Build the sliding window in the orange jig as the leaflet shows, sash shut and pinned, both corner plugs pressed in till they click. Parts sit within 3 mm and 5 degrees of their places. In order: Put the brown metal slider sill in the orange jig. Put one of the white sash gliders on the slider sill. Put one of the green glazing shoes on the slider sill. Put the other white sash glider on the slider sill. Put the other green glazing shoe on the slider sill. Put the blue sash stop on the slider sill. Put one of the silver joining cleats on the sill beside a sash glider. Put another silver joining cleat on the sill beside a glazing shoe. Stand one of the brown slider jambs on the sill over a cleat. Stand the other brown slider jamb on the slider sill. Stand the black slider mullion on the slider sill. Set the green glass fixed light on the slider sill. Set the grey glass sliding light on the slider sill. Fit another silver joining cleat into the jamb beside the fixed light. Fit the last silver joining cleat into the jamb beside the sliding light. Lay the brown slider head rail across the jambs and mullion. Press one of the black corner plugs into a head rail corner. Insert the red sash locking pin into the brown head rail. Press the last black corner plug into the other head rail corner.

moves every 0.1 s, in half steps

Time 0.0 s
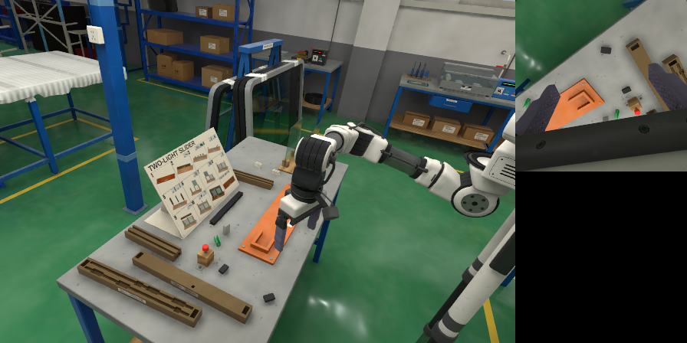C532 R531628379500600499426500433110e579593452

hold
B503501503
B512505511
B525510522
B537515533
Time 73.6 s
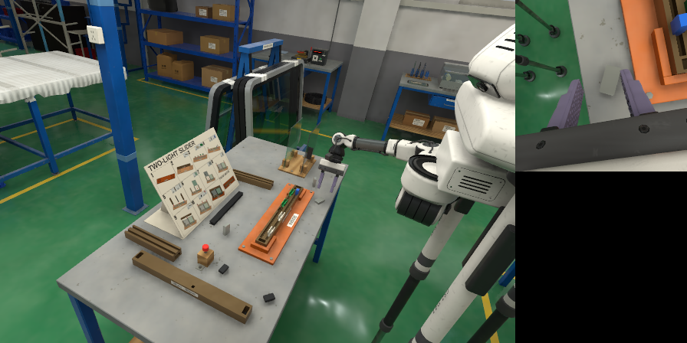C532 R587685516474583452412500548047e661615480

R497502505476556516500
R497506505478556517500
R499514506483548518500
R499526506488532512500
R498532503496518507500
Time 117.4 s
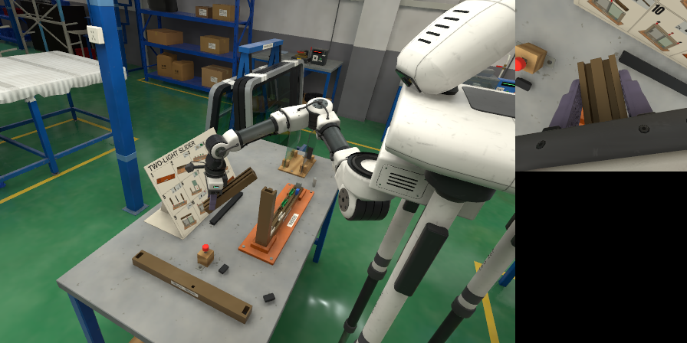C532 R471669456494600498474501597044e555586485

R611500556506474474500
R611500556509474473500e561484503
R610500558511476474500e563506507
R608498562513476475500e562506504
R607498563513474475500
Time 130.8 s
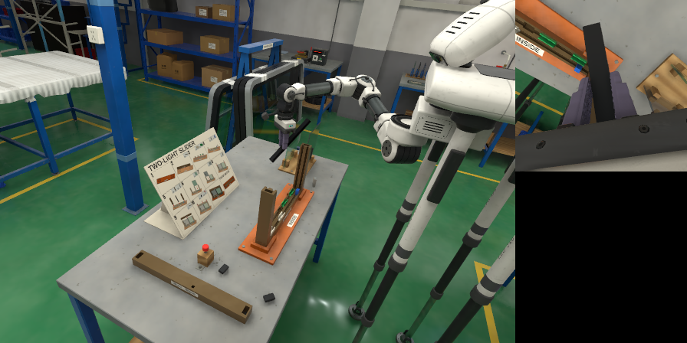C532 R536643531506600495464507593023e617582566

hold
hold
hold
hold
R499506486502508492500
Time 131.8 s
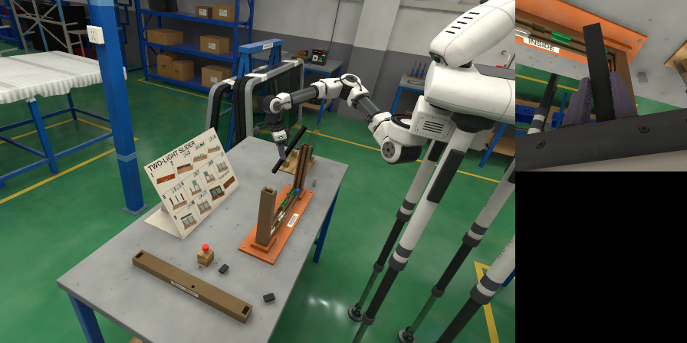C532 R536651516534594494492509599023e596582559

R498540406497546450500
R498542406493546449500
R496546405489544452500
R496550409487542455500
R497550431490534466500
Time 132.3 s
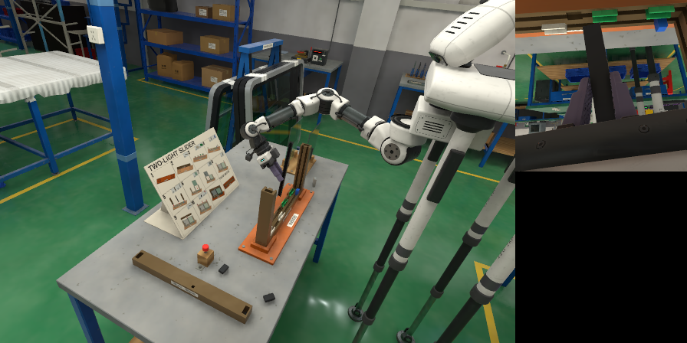C532 R535662492564570469534509593023e575597549

R497548454492522479500
R499536478496510491500
R500522493
hold
R499502502499500502500
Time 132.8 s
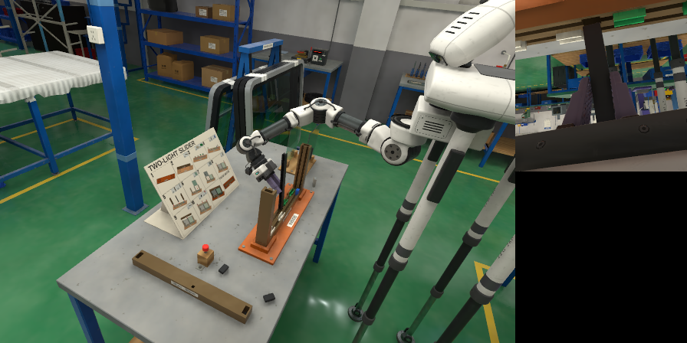C532 R535670486567563461545508589023e572605547

hold
R500500500
hold
hold
R502504501
R503508499
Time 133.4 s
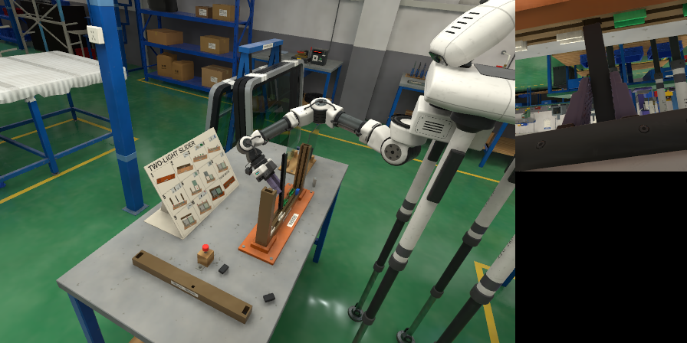C532 R535670486567563460544509589023e572605548

R503510499
R500508500
R498506503
R497502505
R499502506
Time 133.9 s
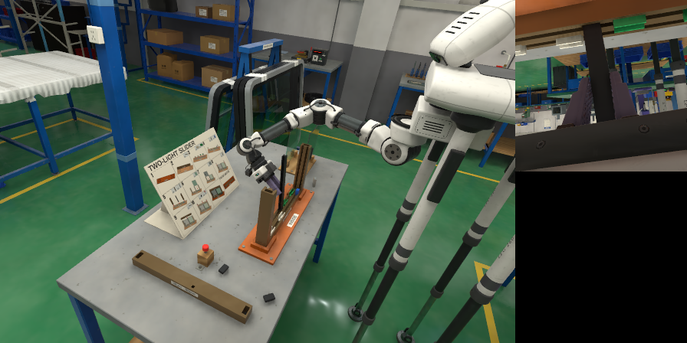C532 R535672487567563460545509589023e572607548

R501504503
R502506497508500502500
R505508491515500506500
R506506490517500507500
R505506491513500505500
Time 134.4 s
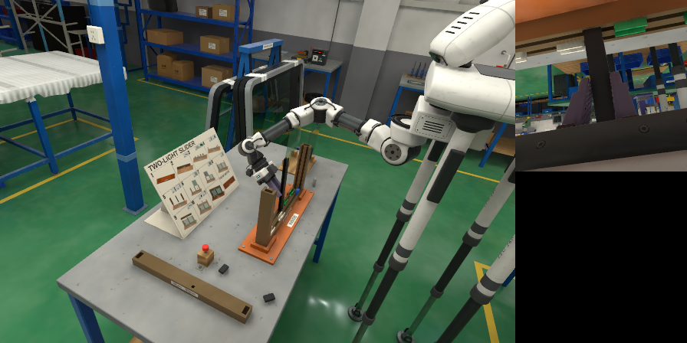C532 R535673485565567463545506589023e572604547

R502506492511500502500
R501506494508500502500
R501504498
hold
R500500500
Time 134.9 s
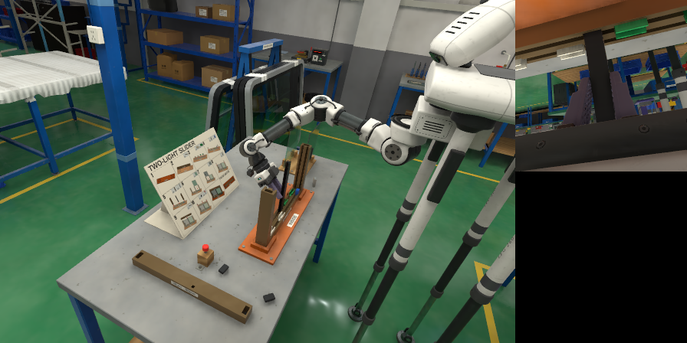C532 R536675484563571468545501590023e572602546

hold
R500502500500498500511
hold
R500502500500500500500
hold
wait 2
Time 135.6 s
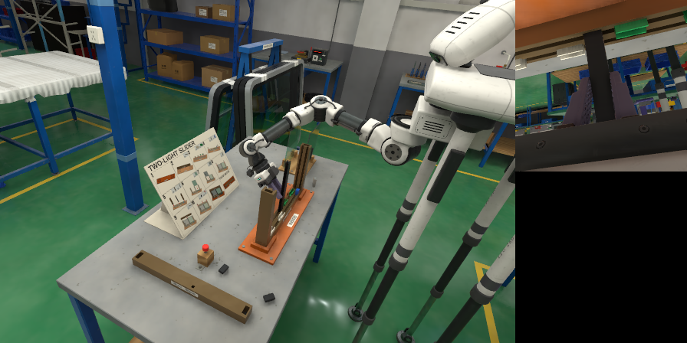C532 R536675484563571468544501590023e571602546

hold
hold
hold
hold
R497496501
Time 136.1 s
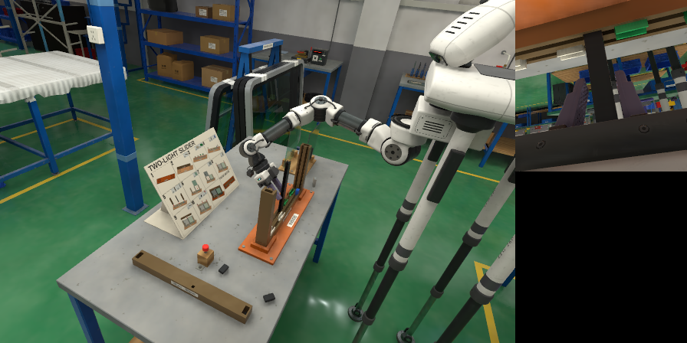C532 R536675484563571468544501590034e571602546

R488486505
R477474512500500500492
R466460522502498501500
R462450533502494504500
R478446561506482510500
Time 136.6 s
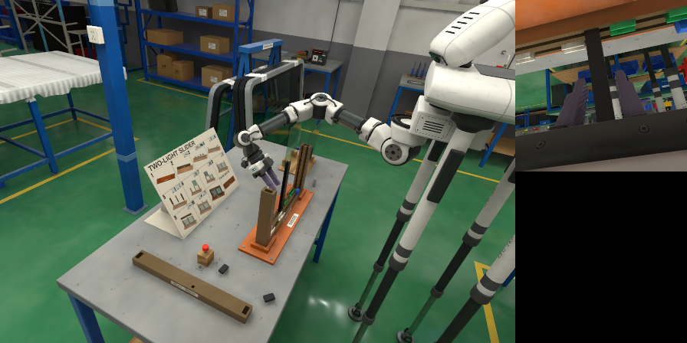C532 R529666490563572471541501591034e570599544

R498450590508470518500
R517456608508462526500
R526462613509458528500
R529466612508456530500
R528466610505456531500
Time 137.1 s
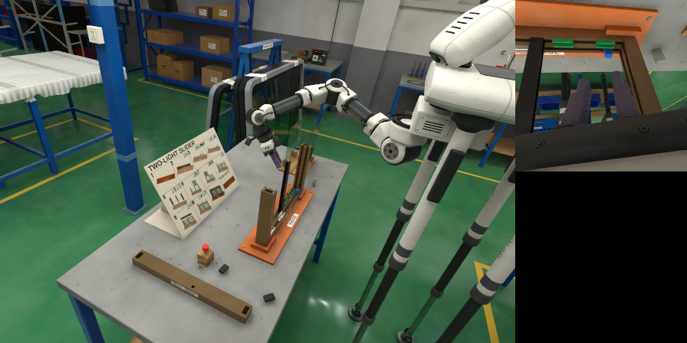C532 R534656517549587496508500600026e584585552

R528464610502456529500
R528464610499456530500e603458538
R527466607498456531500e612484543
R528466605496458530500e619514547
R528466605492458530500
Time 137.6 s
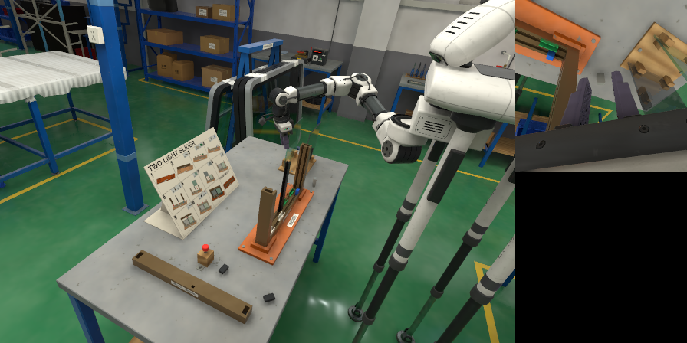C532 R541647544522597508470499595026e611580564

R527464604490458529500
R528464602488456528500
R529464601486456527500
R530466599483458525500
R530464599481458524500e573534506
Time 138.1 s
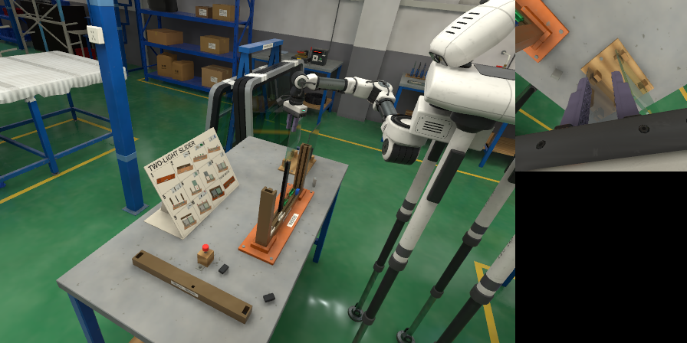C532 R548637570496600499437498578026e639587569

R531464597480456523500e555536505
R532464596478456522500e535534504
R533470594476458521500e512538507
R532480591475460518500
R525504568481468512500
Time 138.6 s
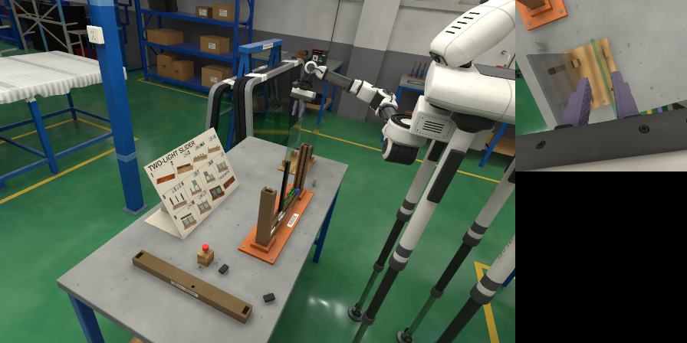C532 R556630594482595474414497550026e646596571

R514526543489478507500
R505530519
R501522505
hold
R500502500500500500500
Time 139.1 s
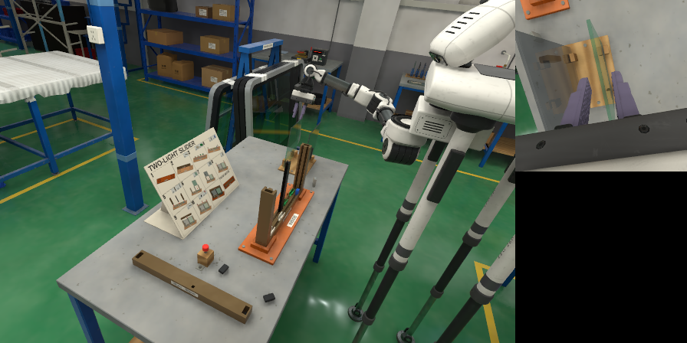C532 R557635598482594470411497544026e644601571

hold
hold
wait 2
R499500497
hold
hold
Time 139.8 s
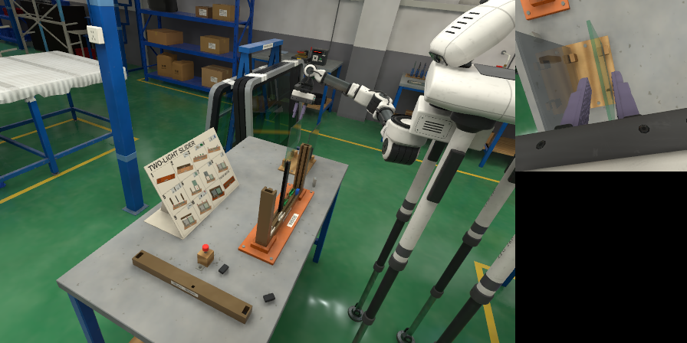C532 R557635598482594470410497544026e644601571

hold
R499514502
R501530503
R502542501
R502544501
R502542501
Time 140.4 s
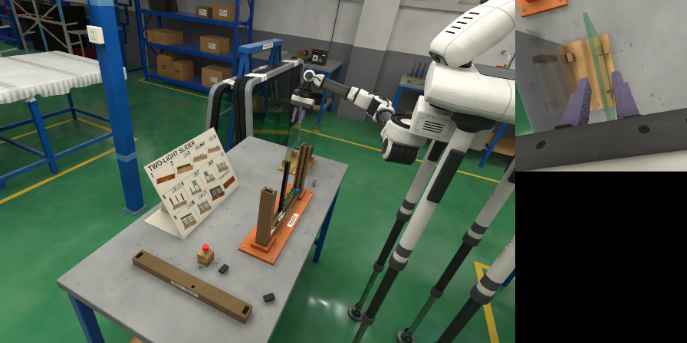C532 R557642598482594470410497544026e645604572

R500542500
R500540500
R500534500
R500520500
hold
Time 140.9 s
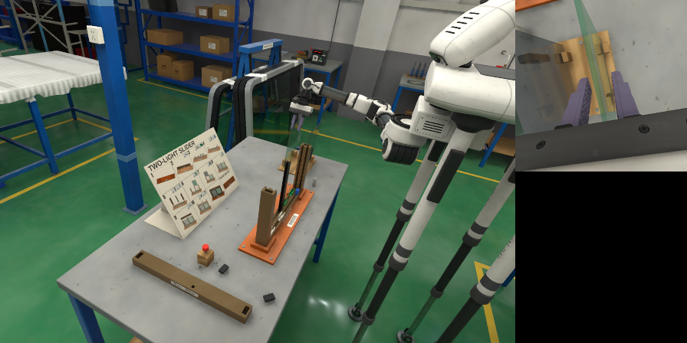C532 R557650598482594470410497544026e646609572

R502500501
R502500501500500500473
hold
hold
hold
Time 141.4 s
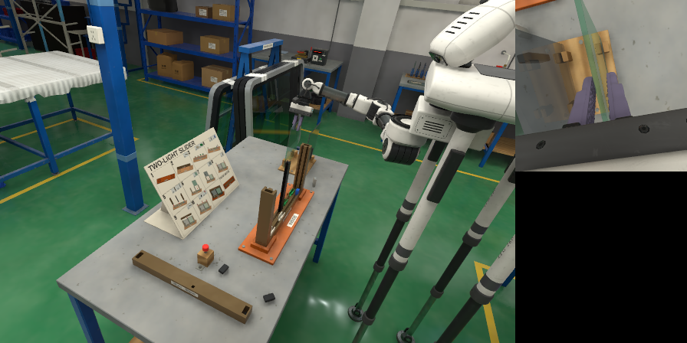C532 R557651598482594470410497544008e646609572

hold
hold
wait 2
R500482500
R498462499
R498438499
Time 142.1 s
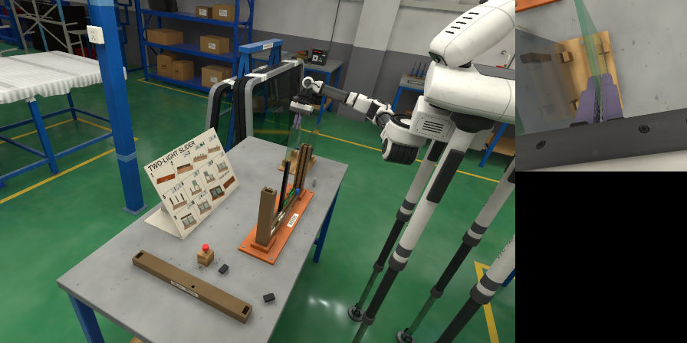C532 R557648598482594470410497544005e645607572

R495424492
R479420473
R458422449
R445430432
R443438424501500498500
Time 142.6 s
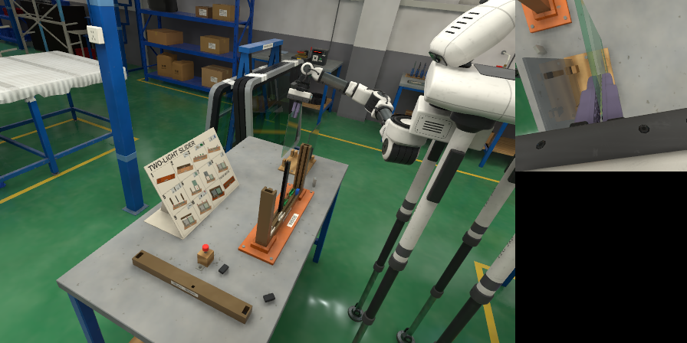C532 R550630589482594470410497544005e640598571

R445442421
R448440416
R456440413
R463438410
R470440410
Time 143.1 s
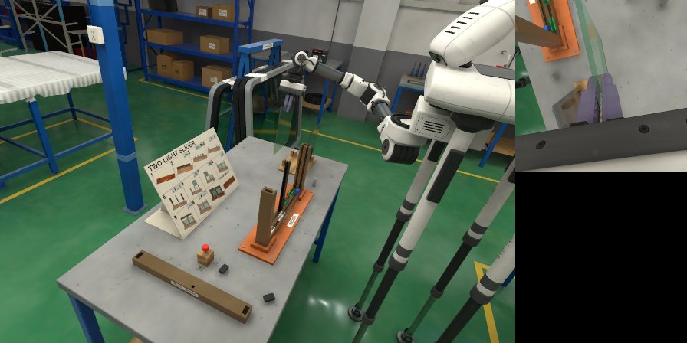C532 R538615568483594470410498545005e632590570

R476438407498498499500e478458487
R483440406e483456485
R489436405
R494436404
R502436403
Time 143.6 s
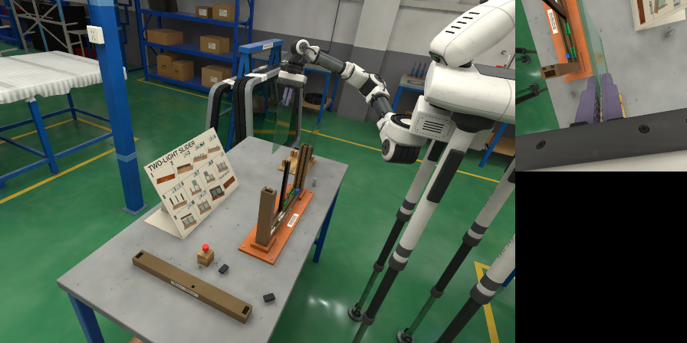C532 R534602546484594469410499544005e627579566

R510438404
R518440404
R527442404e489482491
R533442406e489486491
R538448409498500499500e493482489
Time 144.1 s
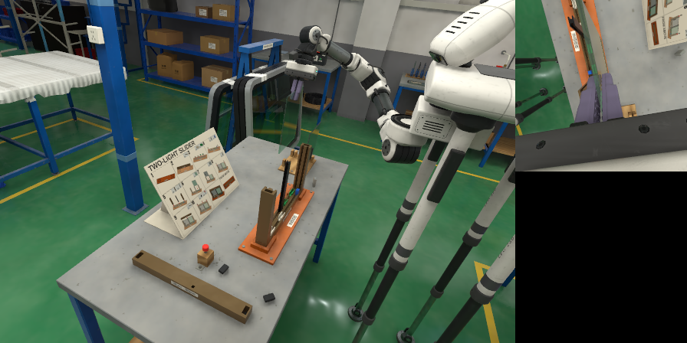C532 R538587521484594470410499544005e625572563

R539458411e485492494
R532482431e486504501
R521506452
R511516478
R504512493
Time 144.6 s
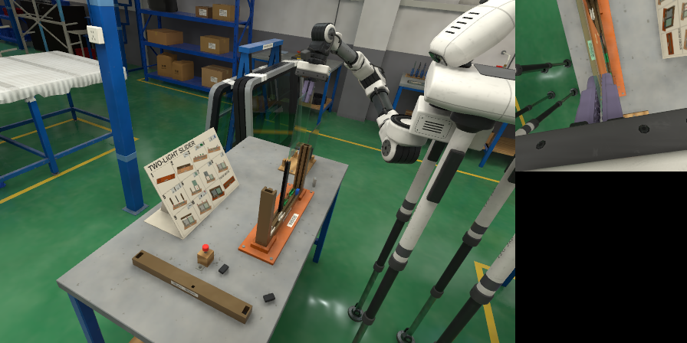C532 R546583503485594469410500544005e623571562

R502506501
hold
hold
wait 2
R502496501497500501500
hold
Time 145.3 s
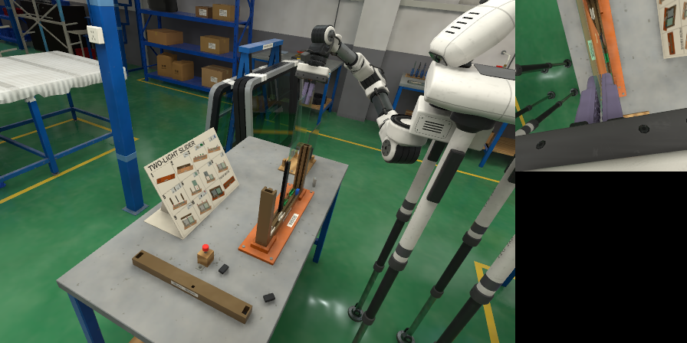C532 R546585503485594469410500544005e623572563

hold
hold
R501498503
R501500503
R501502503
R500504500
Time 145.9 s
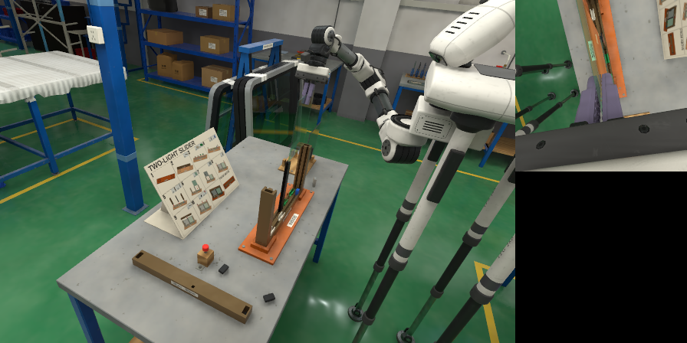C532 R546585503485593468410500544005e624573563

R500506500
R500506500
hold
hold
hold
R500498500
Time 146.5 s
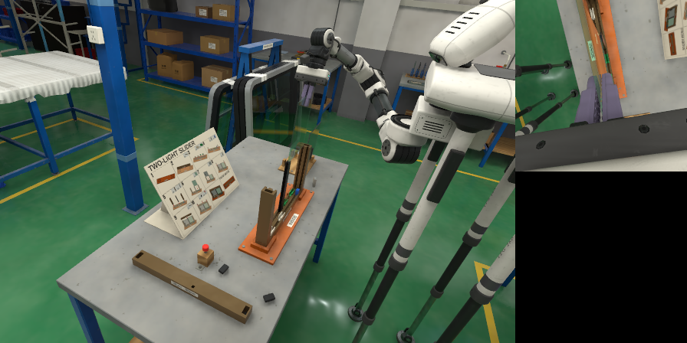C532 R546587503485593468410500544005e624574564

R498502499
R498506499
R498508499
R500504500
hold
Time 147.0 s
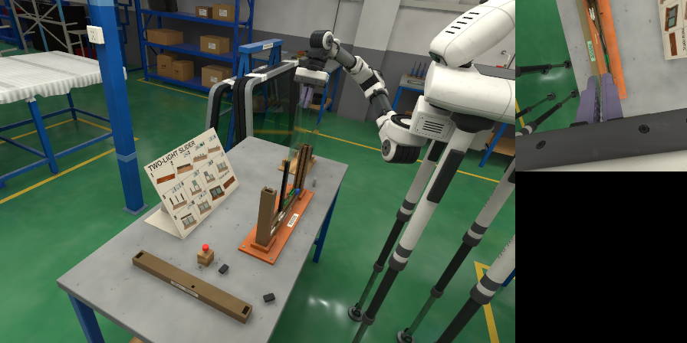C532 R546589503485593468410501544005e624574564

hold
R502518501
R502542501
R502566501
R500580500
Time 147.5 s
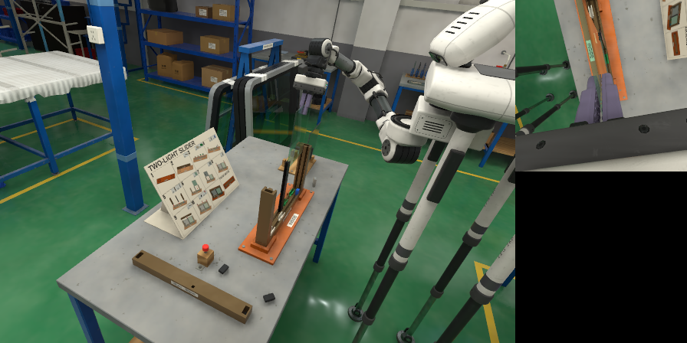C532 R546597503485593468410500544005e625579566

R500588500
R502590501
R503590502
R503590502e514536511
R502588501e511536509
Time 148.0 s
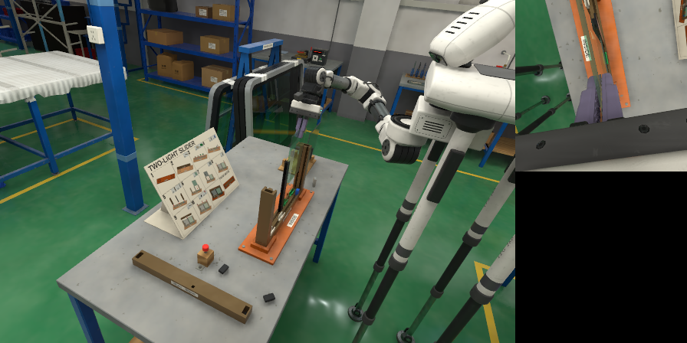C532 R546621503484593468410500544005e628590570

R503586499
R503576499
R502560501
R502542501
R501530498
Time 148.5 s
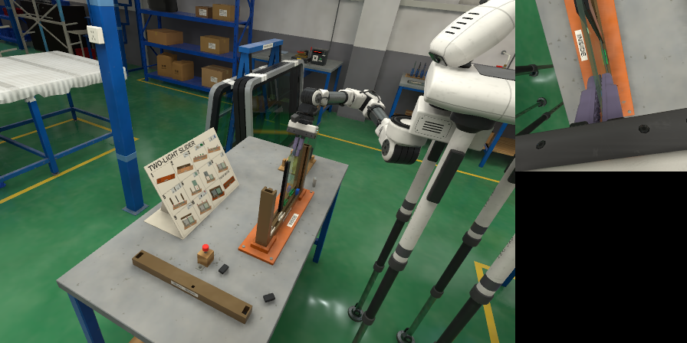C532 R546639503485593468410500544005e630599572

R500524500
R500520500
R502512501
hold
hold
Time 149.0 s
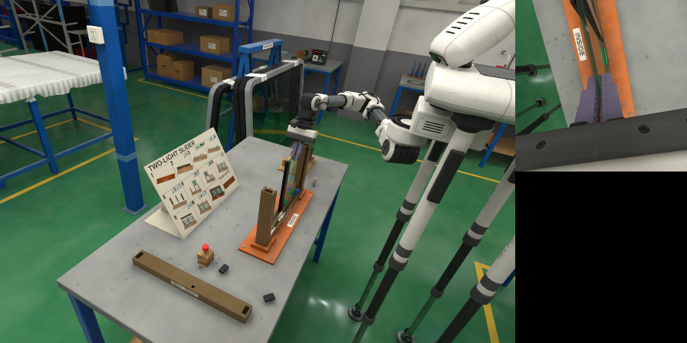C532 R546643503484593468410500544005e630601572

R500502500500498500500
hold
hold
R502490501
R502478501
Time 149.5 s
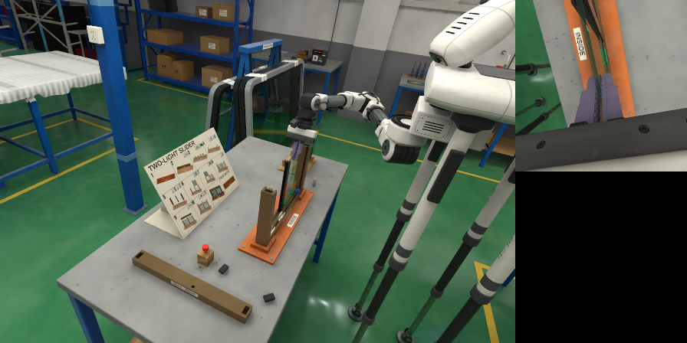C532 R546643503485594468410500543005e630601572

R500470500
R500470500
R500480500
R500490500
hold
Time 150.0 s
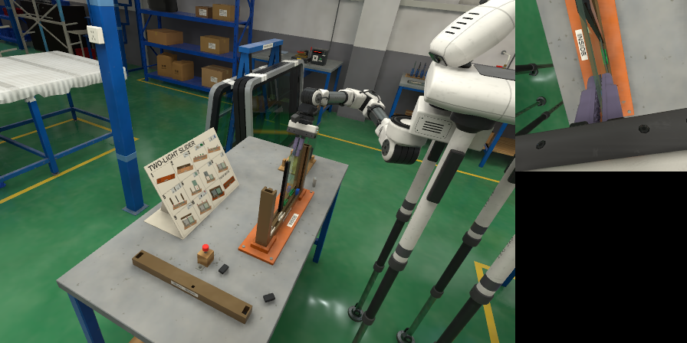C532 R546638503485593468410500543005e629598571

hold
R499502497
R499510495
R499516495
R500516496
R499516497
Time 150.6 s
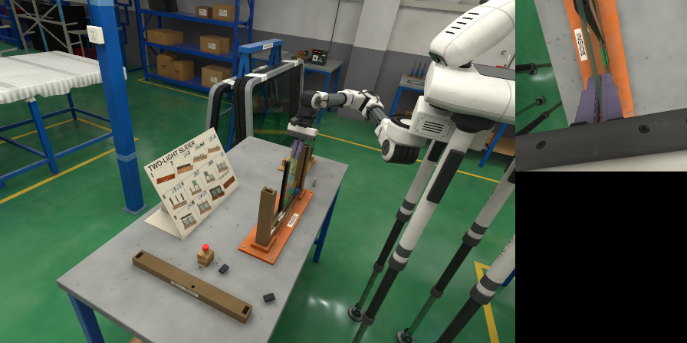C532 R546641503485594469410500543005e628599571

R499516497
hold
hold
R500490500
R500478500
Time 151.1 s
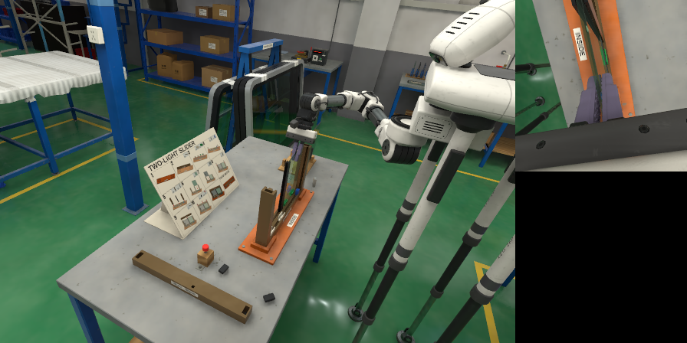C532 R546643503485594469410500543005e628600572

R502468501
R502468501
R500480500
hold
R500496500
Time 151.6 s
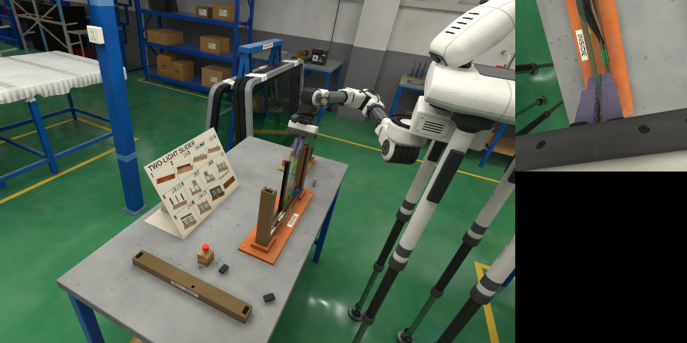C532 R546638503485594469410500543005e628598571

hold
hold
hold
R499504497
R498512496
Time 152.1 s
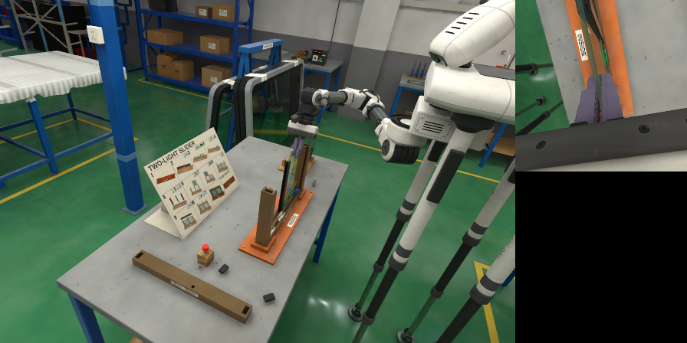C532 R546639503485594469410500543005e629598571

R498516496
R499516497
R499516497496500502500
R498514499
R500508500
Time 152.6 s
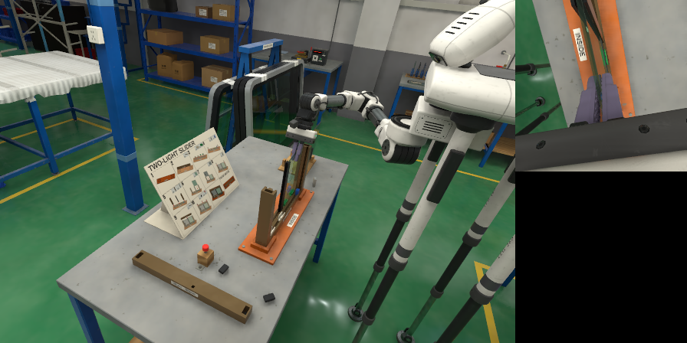C532 R545643503485594469410500544005e628600572

hold
hold
R499500497
R499504497500500500511
hold
hold
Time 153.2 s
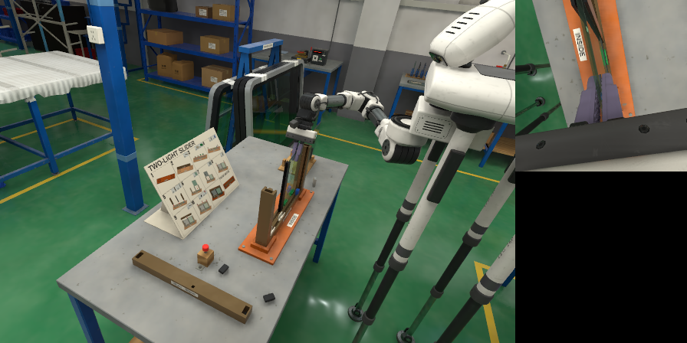C532 R546643502485594469410500544005e628600572

hold
hold
hold
hold
R500500500
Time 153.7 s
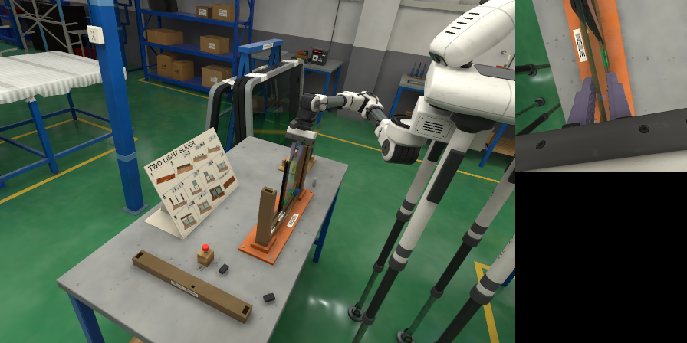C532 R545644502485594468410500544016e628600572

R500496500
R500482500
R500464500
R499444502
R502436508499500502511
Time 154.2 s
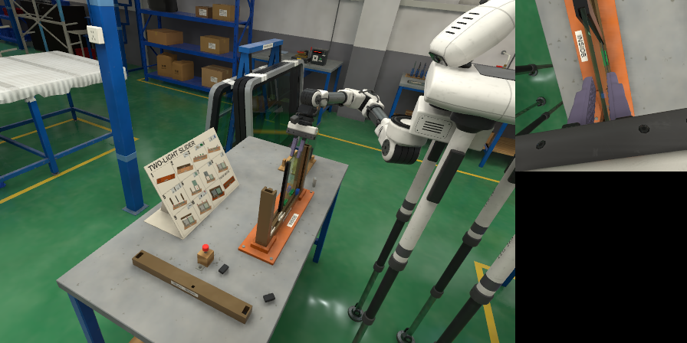C532 R545637502485594468410500544016e628597571

R514442539
R528458570
R538474592
R541488599
R541496603
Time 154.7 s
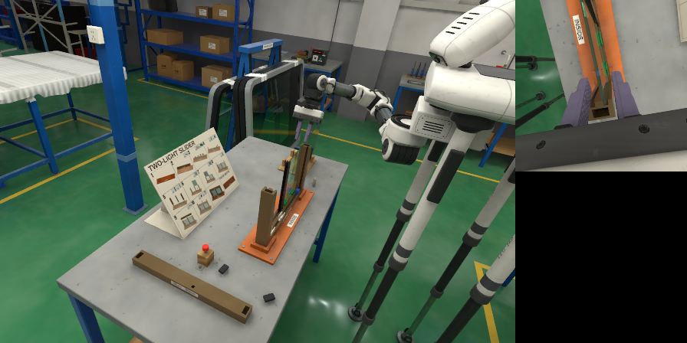C532 R552627519484593468410499544027e642599571

R543498604503500499500
R544500603
R544500603
R543500604
R543500604502502501500
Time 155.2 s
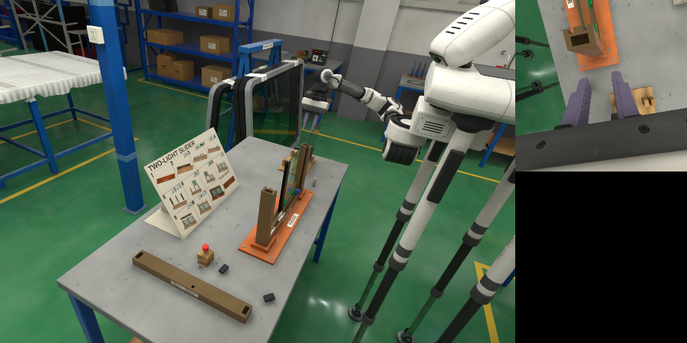C532 R563627546484593469410499543027e657605569

R542500602e539500488
R542500602e541476485
R543500604e534466485
R543502604e527460486
R541508599502500501500e521474489
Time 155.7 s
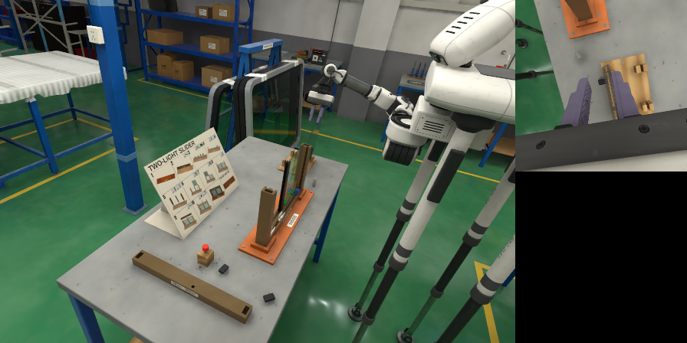C532 R574627572483593469410498544027e666600566

R538516592
R527530567
R514538539
R505534515
R502522504
